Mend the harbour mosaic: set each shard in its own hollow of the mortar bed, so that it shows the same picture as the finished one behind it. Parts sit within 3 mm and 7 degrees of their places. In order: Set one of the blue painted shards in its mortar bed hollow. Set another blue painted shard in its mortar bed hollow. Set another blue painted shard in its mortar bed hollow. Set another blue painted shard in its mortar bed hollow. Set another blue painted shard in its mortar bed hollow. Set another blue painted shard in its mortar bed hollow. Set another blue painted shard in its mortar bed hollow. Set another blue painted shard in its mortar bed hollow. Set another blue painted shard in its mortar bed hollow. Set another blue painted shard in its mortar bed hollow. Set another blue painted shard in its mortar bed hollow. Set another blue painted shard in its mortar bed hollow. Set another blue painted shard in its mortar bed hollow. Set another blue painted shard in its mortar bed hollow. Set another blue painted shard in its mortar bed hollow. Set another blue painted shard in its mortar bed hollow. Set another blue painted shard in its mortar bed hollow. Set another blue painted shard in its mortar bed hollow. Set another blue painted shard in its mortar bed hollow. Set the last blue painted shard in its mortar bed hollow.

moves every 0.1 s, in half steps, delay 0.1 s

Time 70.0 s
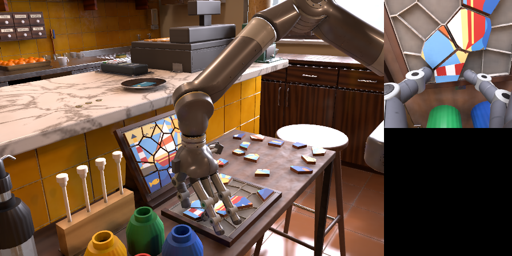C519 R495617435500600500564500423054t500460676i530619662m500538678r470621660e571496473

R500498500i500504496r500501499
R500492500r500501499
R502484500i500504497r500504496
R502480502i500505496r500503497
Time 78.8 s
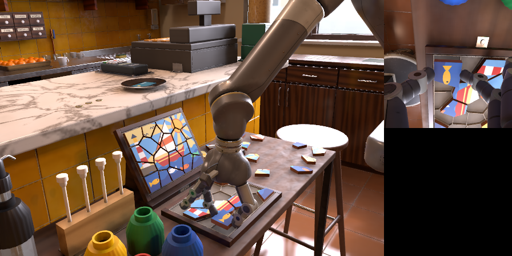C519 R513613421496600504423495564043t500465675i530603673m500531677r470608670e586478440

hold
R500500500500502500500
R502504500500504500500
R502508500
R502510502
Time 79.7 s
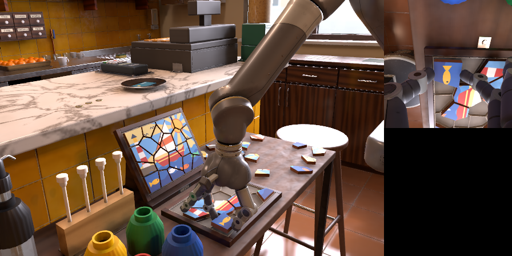C519 R513616421496600504424495565043t500465675i530603673m500531677r470608670e585479440

Rt500501500i500501499m500498500
Rt500499500i500501500m500501500
Rt500498500m500502500
Rt500496500m500503500
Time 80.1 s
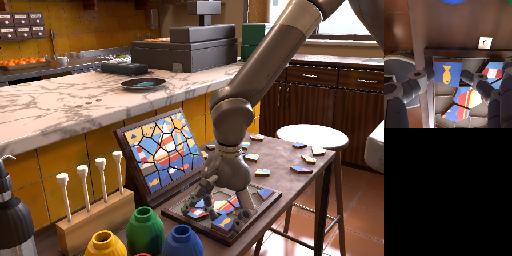C519 R513616421496600504424495565044t500464675i530601675m500532678r470608670e584479440

Rt500496500m500503500
Rt500496500i500502499m500504500r500502499
Rt500497500
Ri500503498r500502498
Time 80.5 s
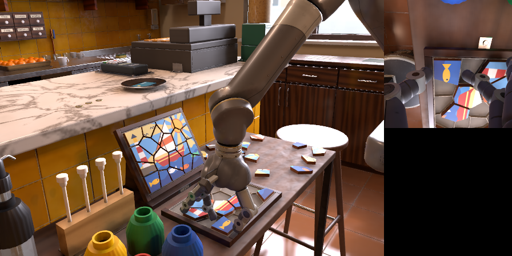C519 R513616421496600504424495565052t500461675i530605672m500536678r470609670e584479440

Rt500499500i500510493m500501500r500506495
Ri500512491m500501500r500511492
Ri500510493m500501500r500511492
Ri500512490
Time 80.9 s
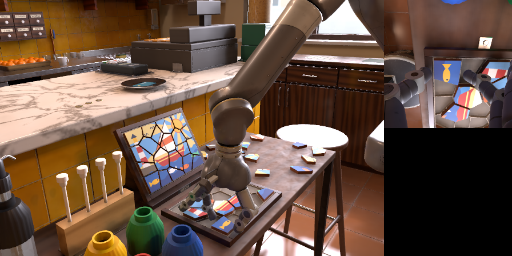C519 R513616421496600504424495565054t500460675i530612667m500537678r470612667e584479440

Rm500501500r500510492
Ri500509492r500508493
R502498500i500509492r500505496
R502492500r500505496
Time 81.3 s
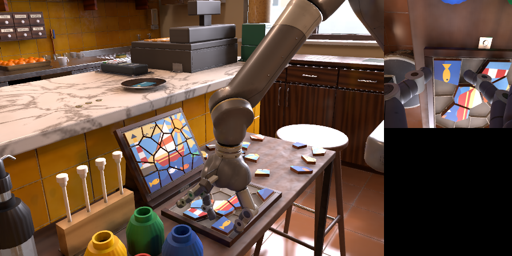C519 R513616421496600504424495565055t500460675i530618663m500538678r470620661e584479440

R500486500i500505496r500503497
R500482502500502500500i500503497
R501482508500504500500t500503500i500501499m500496500
R506482523500514500500t500504500
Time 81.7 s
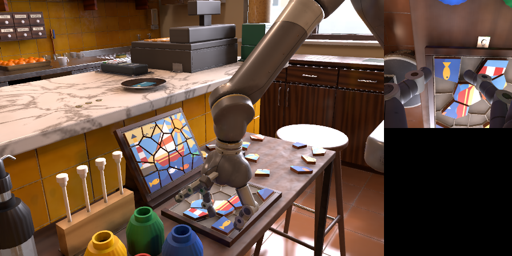C519 R513614421496600504425495565055t500460675i530624657m500538678r470622659e586478440

R511482541500526500500m500496500
R517488565498540500500t500500501m500499500
R521494588498554500500t500503500i500497502m500494499r500502498
R528498610498568498500t500502500i500499500m500499500r500504497
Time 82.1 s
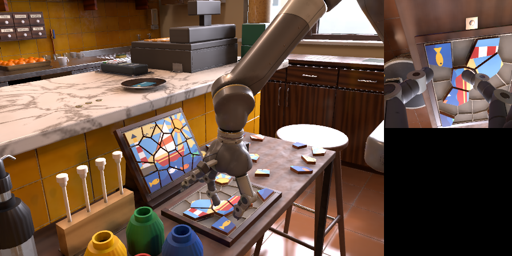C519 R516610430496600504439495579048t500463675i530625657m500534678r470621660e589474443

R531498627498578498500i500499500m500497500r500503497
R534500635500582500500t500501500i500502498m500502501r500504496
R534500637500584500500i500502499r500502498
R534500637498586498500i500501500
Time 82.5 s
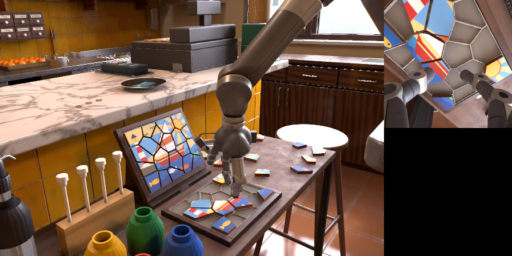C519 R522610456499600504491496600044t500464676i530623658m500532678r470623658e593471450

R534500637498584500500i500501500
R536500637500584500500
R536500635500584500500
R532500635500582500500
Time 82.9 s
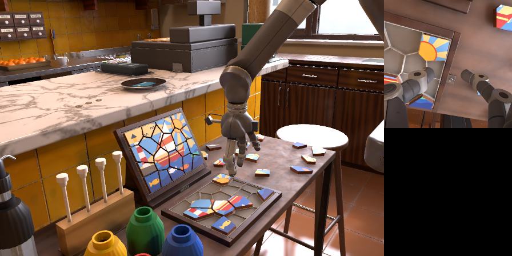C519 R531610490501600501561498579045t500464676i530625657m500533678r470625657e593471460

R534500637500582500500
R534502637500584502500e486518549
R534504637500584502500
R534508635500582500500
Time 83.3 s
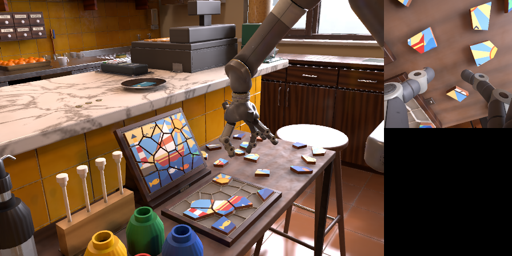C519 R539610520501600500596499526045t500464676i530624658m500533678r470625657e589475471

R532512631502580500500
R529514617502572500500
R527514598502560502500
R520512574502544502500
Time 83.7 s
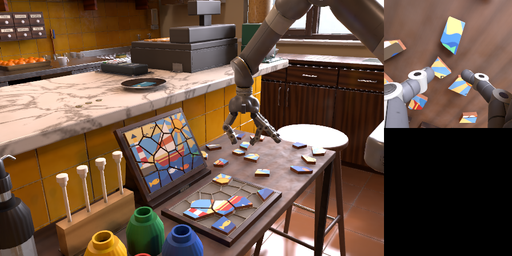C519 R545613544501600499597499474045t500464676i530624658m500533678r470625657e584481479

R512512549502530500500
R506508527502516500500
R501506510502506500500
R502502502
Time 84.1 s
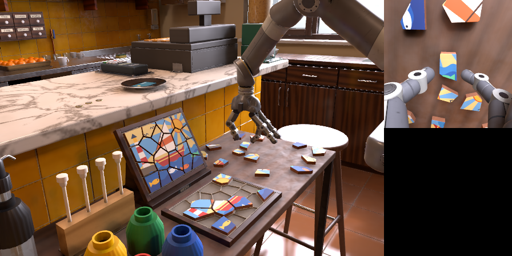C519 R548615556500600499587500450045t500464676i530624658m500533678r470625657e581487485

hold
hold
R500504500500498500500
R500510500
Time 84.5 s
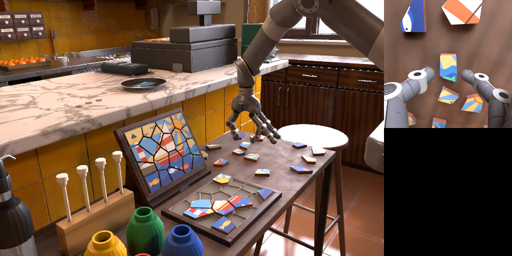C519 R549615557500600500587500450045t500464676i530624658m500533678r470625657e581487485

R500516500500498500500
R500518498
R500518498500498500500
R502516500t500504500i500501499m500495500
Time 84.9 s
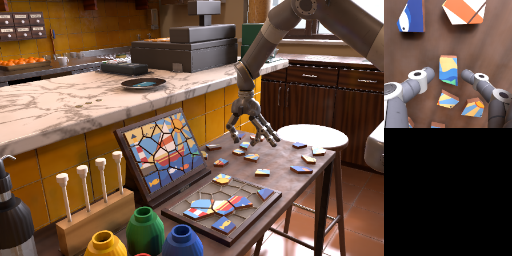C519 R549620557500600500587500451045t500464676i530624658m500533678r470625657e580489486

R502512500
R500508500t500501500m500499499
Rt500503500i500500499m500495499r500498502
Rt500506499i500496503m500490498r500493506
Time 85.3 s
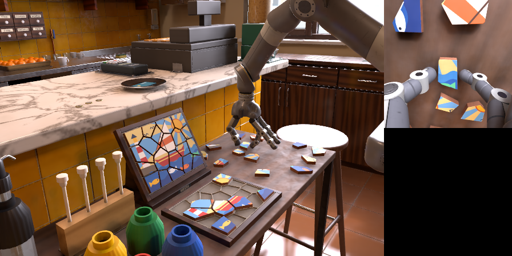C519 R549621557500600500587500452039t500467675i530623658m500530678r470625657e580490486

R500504500t500507498i500493506m500487497r500493506
Rt500507498i500493506m500490497r500492506
Rt500508499i500494504m500492498r500492506
Rt500507499i500495504r500492506
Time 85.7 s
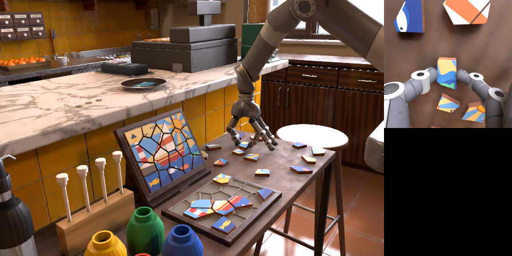C519 R548621557500600500588500452030t500470675i530614666m500523677r470617664e580490487

Ri500495503r500492505
Rt500507499i500494504m500491498r500492505
R502496498r500492505
R502484498i500496503r500492505
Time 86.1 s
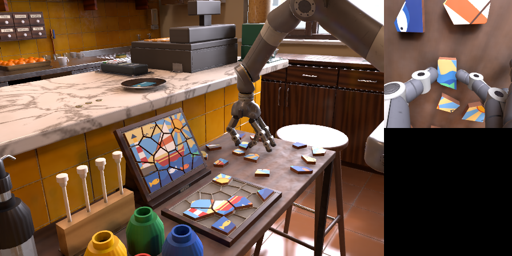C519 R549621557500600500588500452029t500471676i530606671m500523677r470606671e580490486

R500472500t500508498i500498501m500490497r500492504
R500466498500498500500i500500499m500489497
R499464486500494500500i500503498r500496502
R498466470500488500500r500496502
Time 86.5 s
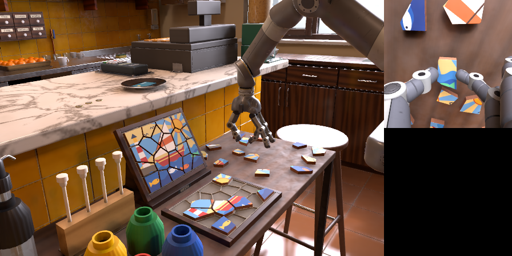C519 R549615556500600500588500453029t500471676i530601675m500524677r470598675e581487485

R494474447498480498500
R492484425498470496500
R487492403500460496500
R485496381500452496500
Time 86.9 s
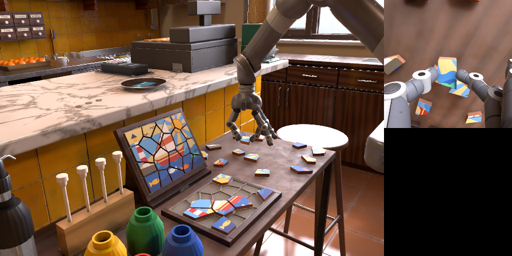C519 R547610540501600500597499474029t500471676i530606672m500524678r470595676e586479475

R484498368498446496500
R484500364498444496500e528468448
R484502364498444496500
R486502365500446496500
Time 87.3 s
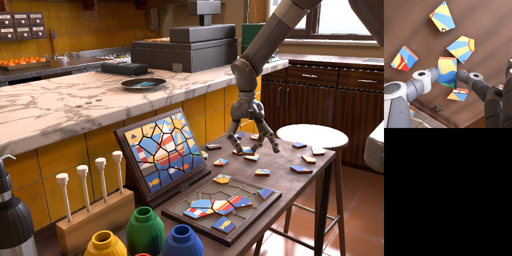C519 R543610514504600501599496511029t500471676i530606672m500524678r470595677e590473465

R486502365500446496500
R486504365500446496500
R487506377500450496500
R490508393500458496500
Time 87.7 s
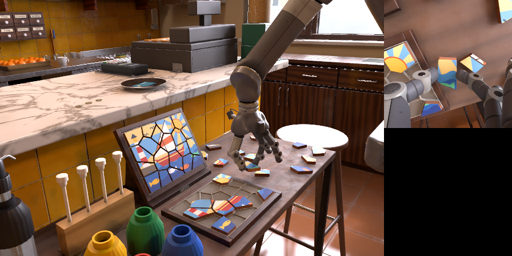C519 R540611481506600504584493554029t500471676i530606672m500524678r470595677e595469450

R492508415500466498500
R495508439500476498500
R497506464498486500500
R497504482498494500500
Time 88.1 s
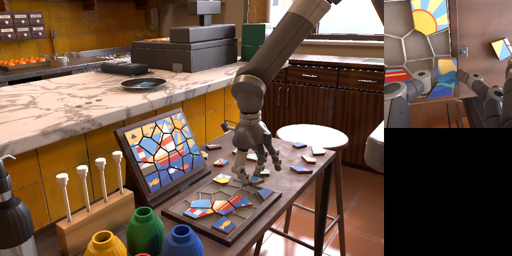C519 R539613468507600506572491569029t500471676i530606672m500524678r470595677e596469445

R500500496500498500500
R500500500
hold
hold
hold
